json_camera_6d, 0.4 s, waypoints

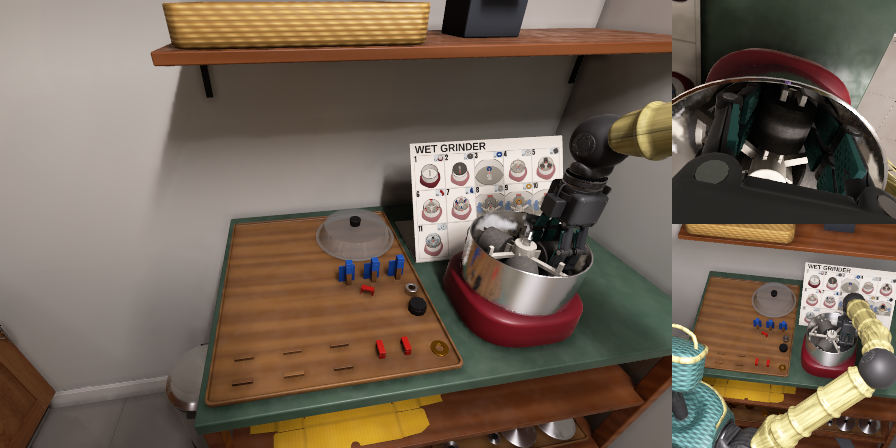R 437 56 674, 0 83 56, 10 56 -82, 60. Base. Head 8 34. Camera 565, 0 -83 -56
{"arm": {"position": [0.437, 0.056, 0.674], "rotation": [0.995, -0.058, 0.082, 0.100, 0.559, -0.823], "gripper": 0.060}, "base": [0.000, 0.000, 0.000], "head": [0.138, 0.597]}

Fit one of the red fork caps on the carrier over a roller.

{"arm": {"position": [0.437, 0.056, 0.675], "rotation": [0.995, -0.059, 0.085, 0.103, 0.559, -0.823], "gripper": 0.074}, "base": [0.000, 0.000, 0.000], "head": [0.136, 0.597]}
